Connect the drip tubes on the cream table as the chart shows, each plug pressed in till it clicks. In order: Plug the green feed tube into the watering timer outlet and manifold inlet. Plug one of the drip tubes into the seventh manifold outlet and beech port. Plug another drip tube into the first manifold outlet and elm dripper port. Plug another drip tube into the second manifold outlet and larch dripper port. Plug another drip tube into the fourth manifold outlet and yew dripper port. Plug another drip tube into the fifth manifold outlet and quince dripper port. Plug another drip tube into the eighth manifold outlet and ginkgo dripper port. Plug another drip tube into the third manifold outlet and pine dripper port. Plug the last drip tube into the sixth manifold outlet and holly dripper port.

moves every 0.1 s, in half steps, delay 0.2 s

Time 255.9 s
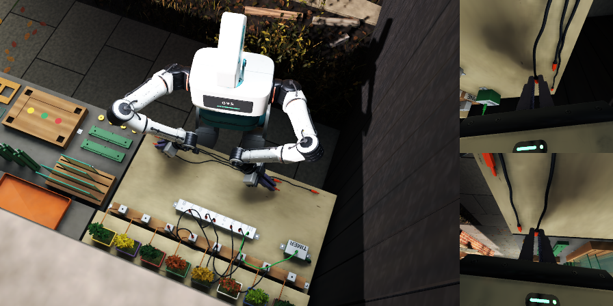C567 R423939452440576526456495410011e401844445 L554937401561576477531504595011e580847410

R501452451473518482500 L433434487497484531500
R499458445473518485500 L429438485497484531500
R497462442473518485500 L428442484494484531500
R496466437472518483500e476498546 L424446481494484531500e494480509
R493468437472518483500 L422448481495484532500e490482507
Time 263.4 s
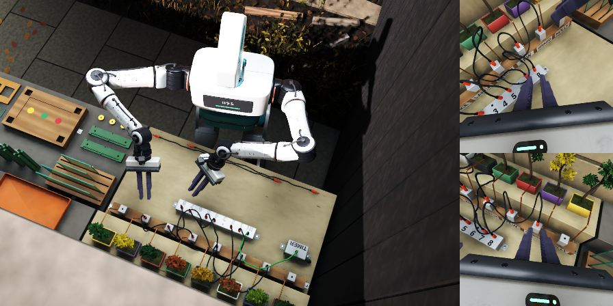C567 R419910382499571430400500502020e372858487 L467918390451578461443506582019e573846410

R516458559527482518500 L560470534506516469500
R514468563530482519500 L566478525505514472500
R512478567530482519500 L570482520505514472500
R509488569530480519500 L570484517506514469500
R505496572530480519500e511472498 L572488516506514469500e515482514
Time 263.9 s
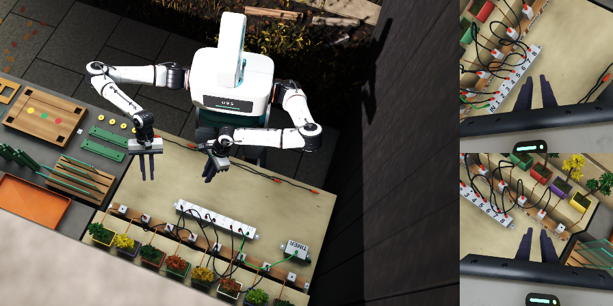C567 R423898397497582443401489489020e374850489 L481908400468590470458515589019e577835415

R505502572530482519500 L572488514504512471500
R506504573528482520500 L572488514504512471500
R505506572527480518500 L571488515505514472500
R504506573528482517500 L571488515505514472500
R504508573530482519500 L571488515504514471500e511486512
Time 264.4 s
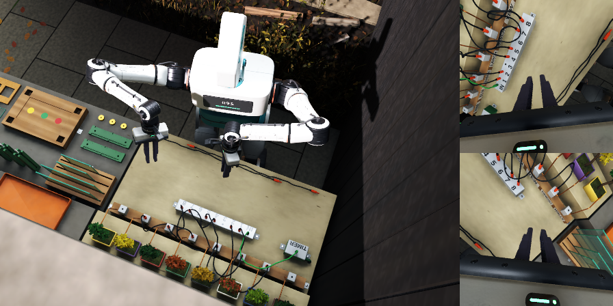C567 R425896418489594466409477465020e376844488 L502903405492597477476521595019e582831419

R505510572530482519500e515472487 L571492515504512471500e509486513
R503514568528482517500e517472486 L571500515504512471500e511492509
R505520567528482517500 L569508513504514471500e511496505
R504530563528482517500 L567520513505514472500
R502540557530482519500 L561534511505512472500
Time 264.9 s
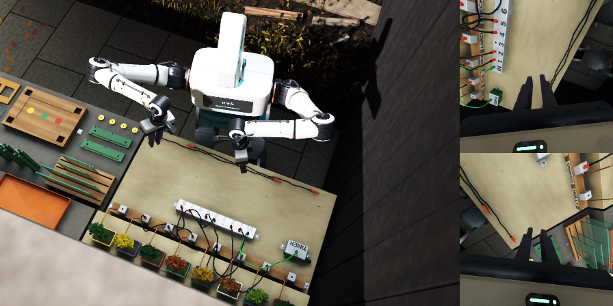C567 R426899437477597488421474444020e379839486 L522901409515597480494521598019e587828422

R502548549528482520500 L553544510504512471500
R503552547527480518500 L548550511504514471500
R502556542527480515500 L546552510505514472500
R503556537528482517500 L544554508504514473500
R504558531528484517500e555500414 L542556508504514473500e465518480
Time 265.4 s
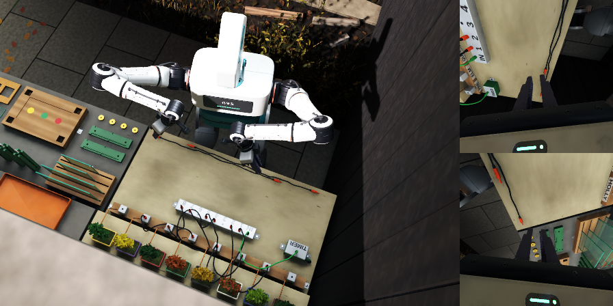C567 R427910452460591507438479425020e385834474 L538911412538591481512516598019e585831419

R504560531527482515500 L539558507504514473500e458522481
R501562530526482516500 L533560506504514473500e450530476
R502564528526482516500 L528564505504512473500e443540473
R502564518522484514500 L519564504504510478500e443544476
R502562511517488510500 L512560504505510482500
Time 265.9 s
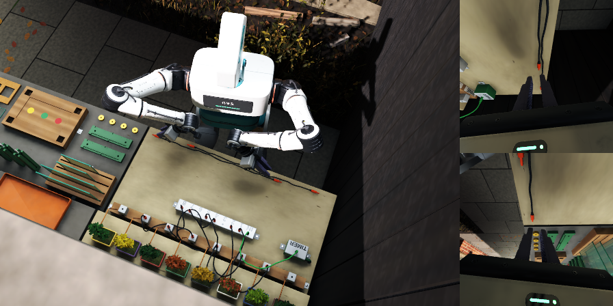C567 R428926462443579522454491411020e400837450 L549926415557579478528507596019e575838413

R502546506511492505500 L507546503502506489500
R499530503 L503532501
R500514500
L501504502
R500500500500500500500
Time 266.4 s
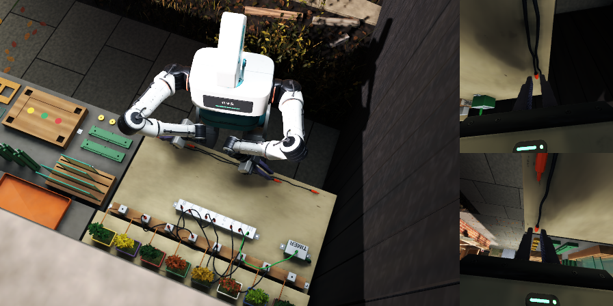C567 R428940465434570526464500407020e413849435 L552941415567571476535500594019e563848409

L500500500
R498500501 L502500499
R486502505 L511502495
R472506509 L524506489
R469514511 L525514488500502500500
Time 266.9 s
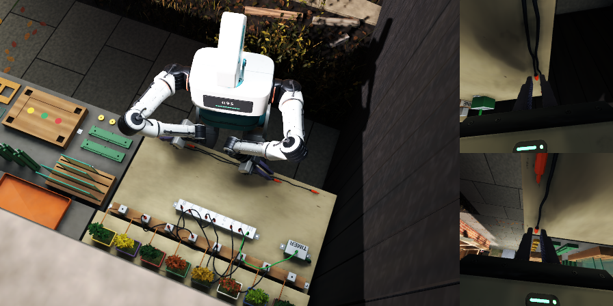C567 R428941465434570526464500407020e413849435 L553941415566571476535500594019e564848409

R472522509 L522522490
R485522506 L513522494
R495518503 L505516497
R500510500 L500508500
hold
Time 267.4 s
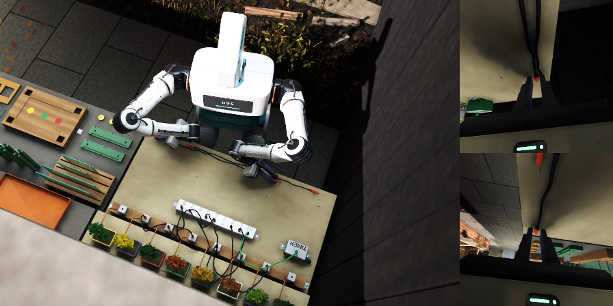C567 R421945467434570526464501407020e407852438 L558945413566571475536500593019e568850408

hold
R502502499499500498481 L500508500501500502481
hold
hold
hold
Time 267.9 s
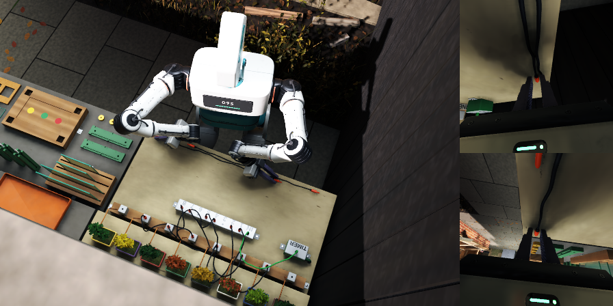C567 R421946467434570526464500407019e408853437 L558945413567570475536499593019e568850408

hold
hold
hold
L499508496
hold
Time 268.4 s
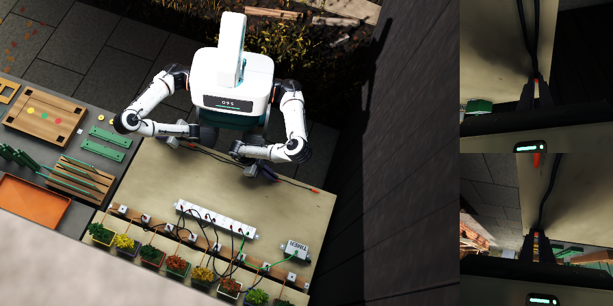C567 R421946467434570526464500407011e408853437 L558945413567570476535498594011e568851408

hold
hold
R504484495499502498500 L495492496496498505500
R512466489496504498500 L492474496493494507500
R522444483489508495500 L490450492490486510500
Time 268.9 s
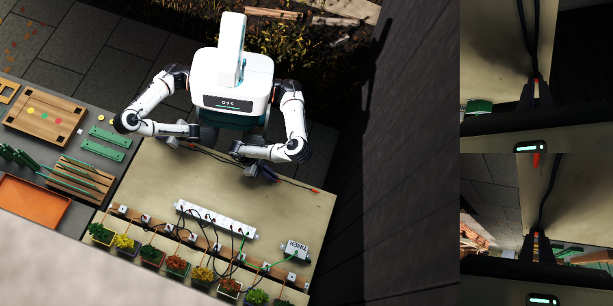C567 R421946467434571526464500407011e408853437 L558945413567570476535498594011e568851408

R529432475482514491500 L490434485484480516500
R532430466479516487500 L493432478482476520500
R535434462480516489500 L497436471482474520500e552452530
R537440455479516490500 L500440461481474518500
R538444450478518489500 L501444456479474519500
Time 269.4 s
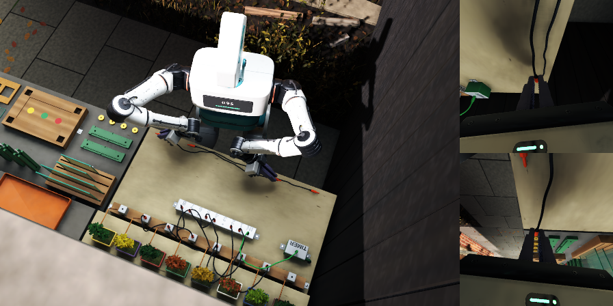C567 R427931462442578522455492411011e402840447 L556932410561576476521513597011e577841412

R539448447478518489500e499464530 L502448450480474521500
R540452446478516489500 L506450448482476520500
R541454443478516489500 L506454445479476519500
R540458441478516489500 L507456442479476519500
R541460440478516489500 L507460439479474519500
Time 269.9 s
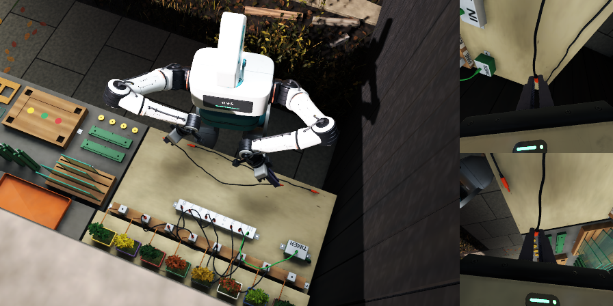C567 R438916448454588513440480422011e401829455 L556917397551582476493532595011e591833420

R545462438478516489500 L509464438479474519500e526494516
R544466436477516487500 L509466438480476521500e520494515
R544468436477516487500 L508466437480476521500
R544468436478514489500 L509468436480474521500
R545472435478514489500e527484496 L509472436479474519500
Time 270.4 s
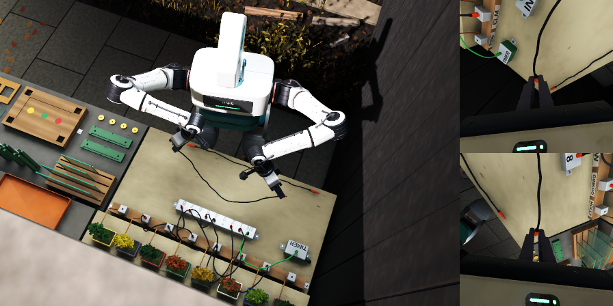C567 R450905431465594501426473438011e405825457 L558906381542586472464544582011e599831425

R546474432477516487500e527484496 L510474433479476519500
R546476432477516487500 L508474434479476519500
R546478432477516487500 L509478431480476521500
R547482431477516487500 L509482431480476521500
R548484428477516487500 L510482430479474519500e497504495
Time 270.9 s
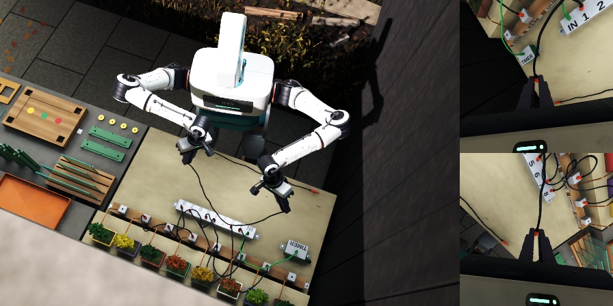C567 R462897414475596485415471456011e412821455 L561898363533588465437548561011e603833426

R546488430478516489500 L509484428479474519500e494502495
R547492431478516489500 L509486428479476519500
R549496430477514487500 L509492428480476521500
R548500428475514488500e539500483 L508494427479474522500
R548504428475516488500e544500482 L508498427477474520500
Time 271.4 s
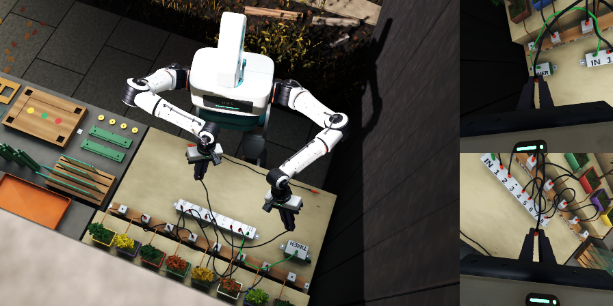C567 R475893395482593469407474476011e422820449 L564893344526586456417543534011e602835424

R549512430477516487500e544506480 L508504427479476519500
R547522431477516487500 L508512427479476519500
R544532433477514487500 L508520429480476521500
R540544439477514487500 L508528434480474521500
R535556449477516487500 L505540441479474519500e486528483
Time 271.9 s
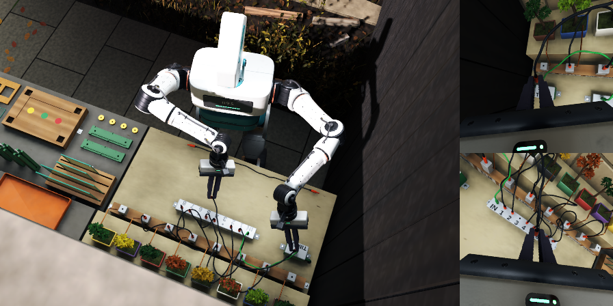C567 R489896375486587452402482496011e434822443 L566894324522581446405529505011e598840419

R528568459478516489500 L503552447479476519500e487526485
R520578472478516489500 L502562460479476519500
R514584481478514489500e539530478 L501570473479476519500
R508586490482510491500e534534479 L499572484484482516500
R505578497489506495500e517546476 L500566493492490510500
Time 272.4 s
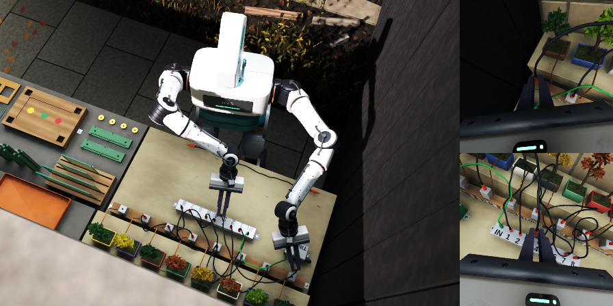C567 R497912362486577437401494514011e446830436 L568906308522575437403510478011e594848414

R503558501e501546477 L499550498496496505500
R500534500499502498500e494532485 L498530501
R498514501 L498512501
L501504502
hold
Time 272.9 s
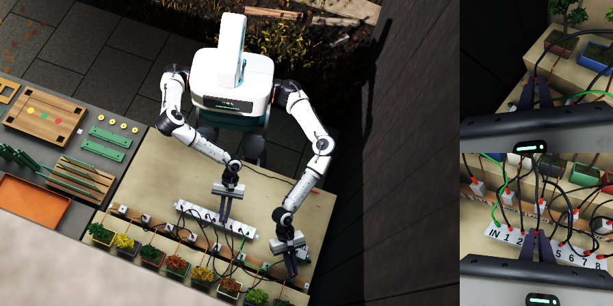C567 R499929361486571431402500520011e450840431 L568921306522571433405499468011e594855412

hold
R500502500 L500500500
R500506500 L500506500
R500512500 L501510502
R500514500 L501512502
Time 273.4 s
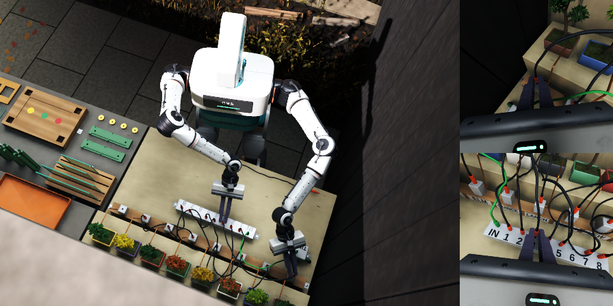C567 R499930361486571431402500520011e450840430 L568921306522571433405499469011e594855412

R500514500 L501514502
R501512502 L500514500
R501510502e491514494 L500512500
hold
hold
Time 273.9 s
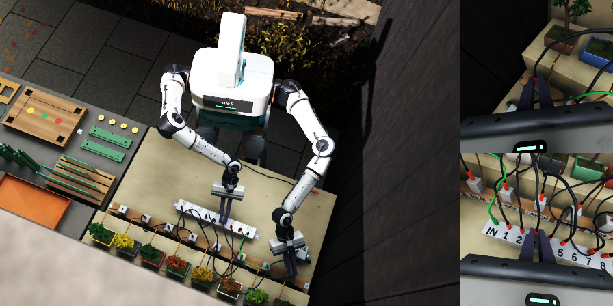C567 R499933361486571431402500520011e450842429 L568924306522571433405499469011e594857412

hold
R499516503 L501516502
R499524503 L499524503
R499528503 L499530503
R499530503e494524492 L501532502
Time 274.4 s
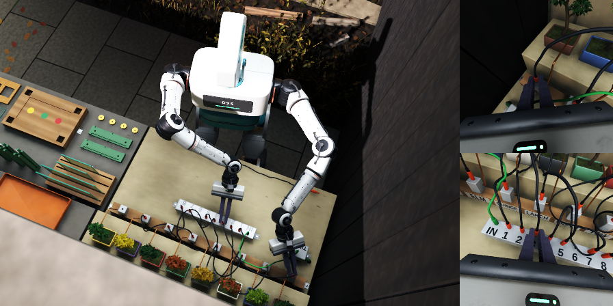C567 R499934361486570430402500520011e449844429 L568925306522570432405499469011e594857412

R499534503e488532489 L501536502
R500532500e489530491 L501538502
R501528504 L501534504
R500526507 L500528507
R500518507 L499520506
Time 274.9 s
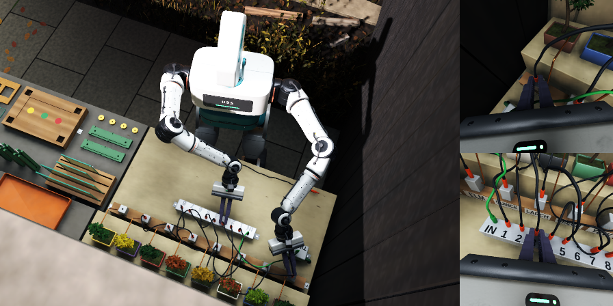C567 R499936361486569429402500520011e448849427 L568927306522569431405499469011e594859411

R501510504 L501510504
R499502503 L501504502
R499496503 L501498502
L501496502
R499494503
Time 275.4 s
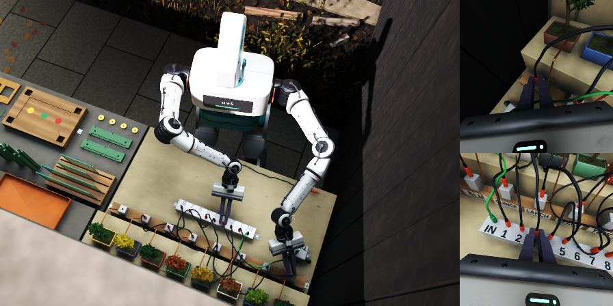C567 R499936361486570430402500520011e447849427 L568927306522570432405499469011e594859411

hold
hold
R499494503500500500510 L501496502499500498510
R499494503500500500508 L501496502499500498508
hold
R499494503498500501500
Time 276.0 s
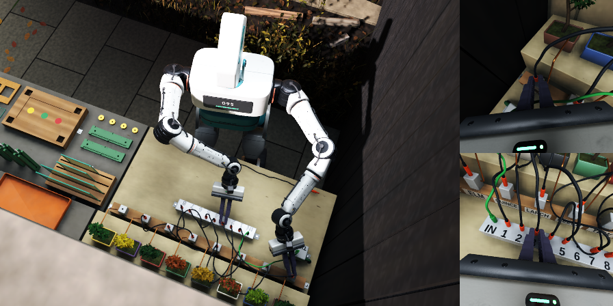C567 R499936361486571431402500520011e447848427 L568927306521571433405499469011e594858411

hold
hold
R499502498
hold
hold
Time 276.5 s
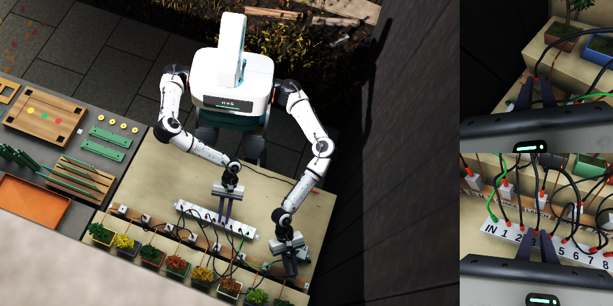C567 R499935361486571431402500519019e447848427 L568927307522571433405500469019e594858412

hold
R503488512 L496488512
R508470529 L491470530e515472511
R511448548504496502500 L489448551e527458522
R512436564511492505500 L489436568e538454530
R515436568520488511500 L498438572e543462534
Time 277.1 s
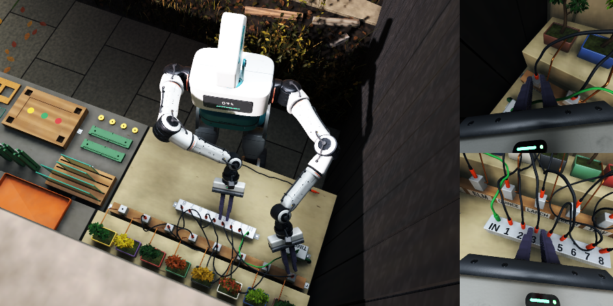C567 R500931365487571431402500519019e447846428 L567922311522571433405500469019e596855413

R514442563527482515500 L506446569e542466537
R510448561530480516500 L515456568
R507450563530480516500 L520460569
R497456567530478516500 L526462570504502499500
R487464569530478516500e482478517 L527466568508506494500
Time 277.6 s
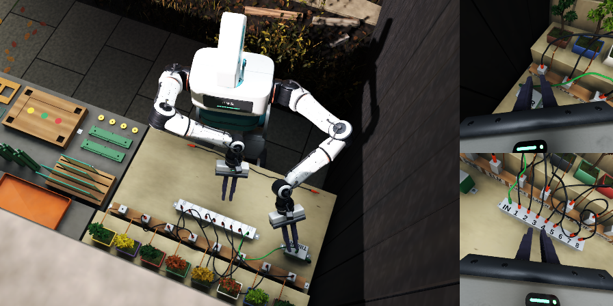C567 R503915383487583445401486503019e443833434 L567907330522570432405500469019e608845422

R481474564527482515500 L525470561514514488500
R477482555523484513500 L522476553520520484500e524484532
R477488547521486510500 L521482549524524481500e516484528
R477488545520488511500 L519486550524526479500
R477488545520488511500 L519488550524526479500
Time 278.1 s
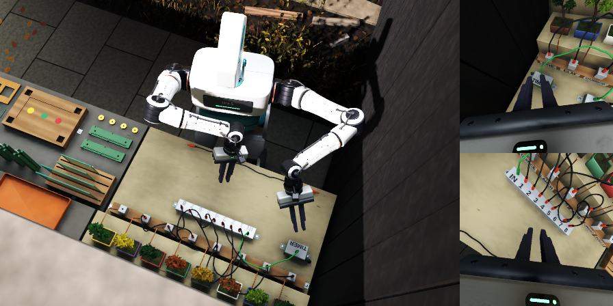C567 R499907400484592464405476480019e438828438 L574898347520576438402511481019e619842434

R476488543520486511500 L518490548524524481500
R476490543520486511500 L517496549524524481500
R476492543518488509500 L517498549523524480500
R476490543517488510500 L517502549523524480500
R474490544518488512500 L516502548524524481500e505492511
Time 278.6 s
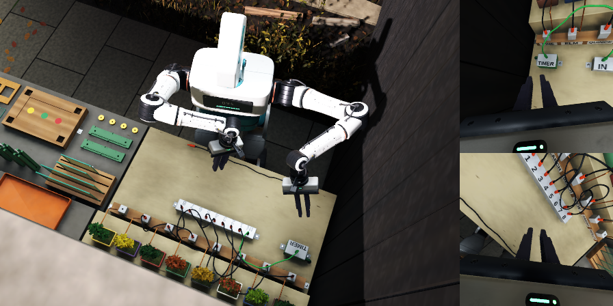C567 R493904410479595477410472465019e434828439 L578896359521584449404529507019e623841440

R477490545520488511500 L516504548524524481500e502490511
R477492545520486511500 L517506549523524480500
R474496544520486511500 L515510550523524480500
R476498543518488509500e494498502 L514510549524524481500
R478504542518488509500e497500499 L514512546524526481500
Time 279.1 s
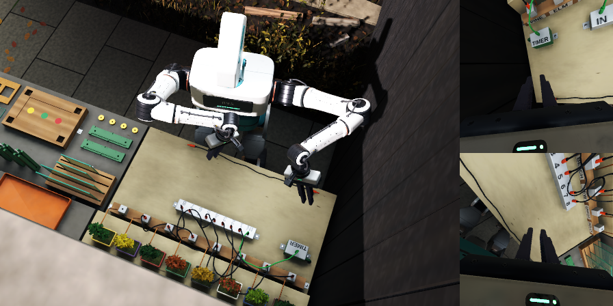C567 R486901424471595491420471448019e431828440 L583897374528589463418542539019e625840443

R478510542520488511500 L514516546523526480500
R478520539520488511500 L515522543523524480500
R479526536517486510500 L513526540524524481500
R482530534518486509500 L510532536524524481500
R484534530520488511500 L510536532523524480500
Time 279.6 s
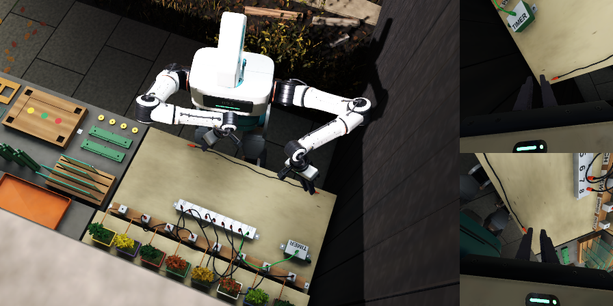C567 R479904435463593503429474434019e430829439 L587902386536590475439543566019e626841444

R485538527520488511500 L509540528523526480500
R485538525518486509500 L510542525524526481500e483496482
R485538525518486509500e516522484 L507544522524524481500
R485540525517488510500e522512490 L505544521521524481500
R487540523517488510500e529506492 L506546520521526481500
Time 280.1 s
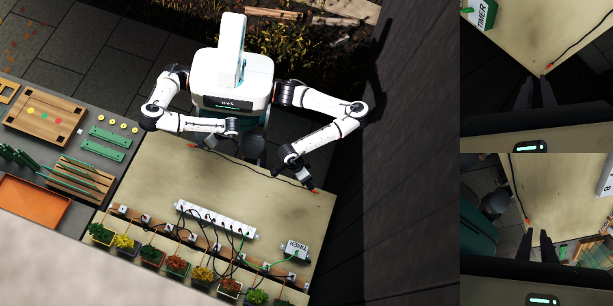C567 R475914443453587514441481422019e433836434 L590912394548586484465535587019e624841440

R489540522518486509500e527514489 L506544520522526483500
R490542521518486509500 L505546518524524481500
R491544518518488509500 L503546515524524481500
R491544516518488509500 L502548511522526483500
R492546513517486508500 L504548509522524483500
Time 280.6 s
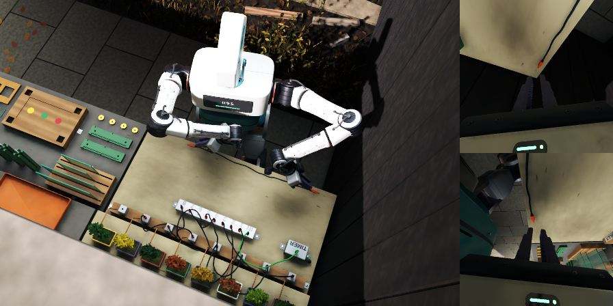C567 R472925449443579522453490412019e441841430 L591925400560579489492519598019e617842432

R494548509515488507500 L503550508520522484500
R495548506512490507500 L501550504515518487500
R498540504508494504500 L501542504509512492500
R499530503504498502500 L499530503505506497500
R500516500 L498516501
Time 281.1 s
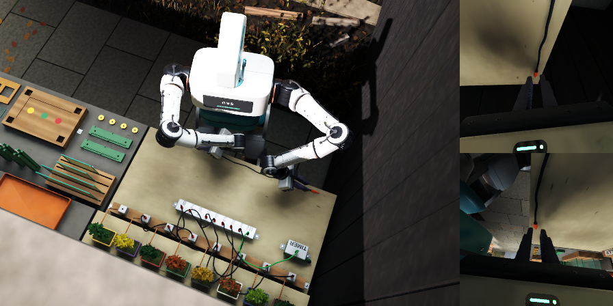C567 R470938452434571526463500407019e448853426 L592938402569571490514501599019e607847421

L500506500
hold
hold
R492500506500494500500 L511500498500510500500
R482502510500488500500 L521500495500518500500e538516520
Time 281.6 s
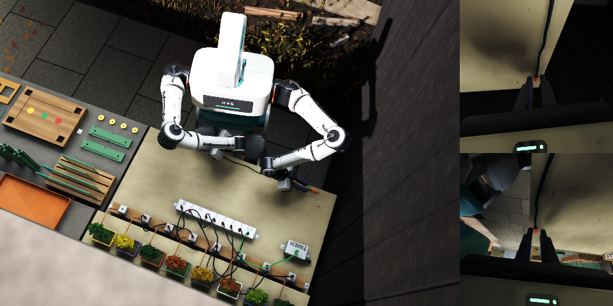C567 R470941452434570526463500407019e449857425 L592941402570571490515500599019e605849419

R476506511500486500500e497492502 L530504494500524500500e559528530
R475512512500486500500 L534510494500526500500e561532536
R478518510500490500500 L527516494499518498500e544534526
R486522507 L518520498e529534514
R494518502 L509518499
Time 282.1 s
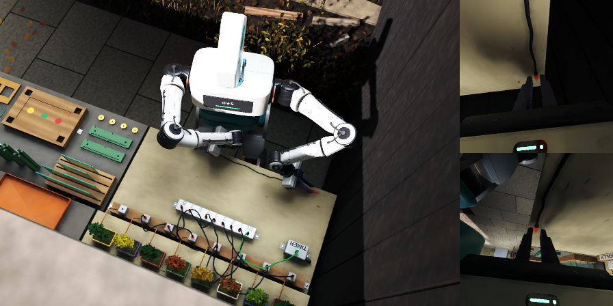C567 R465942454432570520472500404019e449856425 L598942401567571478531499595019e616854425

R500512500 L502512499
L500506500
L500502500
hold
R500502500500500500481 L500500500501500502481
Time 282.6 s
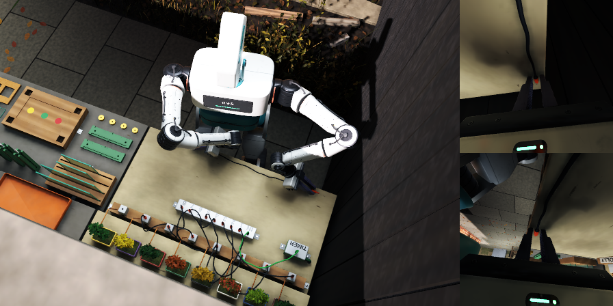C567 R463946455431570519474500403019e449858425 L600946400567571476534499594019e618859426

hold
hold
hold
hold
hold
hold
